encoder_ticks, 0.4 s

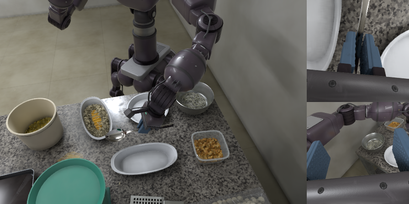R joints 64 16 -19 125 -105 62 11, 456 98 1289, -1 100 -7, 99 0 -15, 94. L joints 59 68 -56 62 -75 57 -46, 729 483 895, 32 -31 -89, -69 -72 1, 11. Torso joints 218. Camera 1116 798 1594, -55 -38 -74, -55 84 -2
2778,2233,1826,3472,850,2750,2169,94,2715,2820,1415,2757,1190,2694,1523,11,218

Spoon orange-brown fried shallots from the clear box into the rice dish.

2778,2233,1827,3472,850,2750,2169,94,2728,2941,1371,2843,1197,2763,1637,0,218
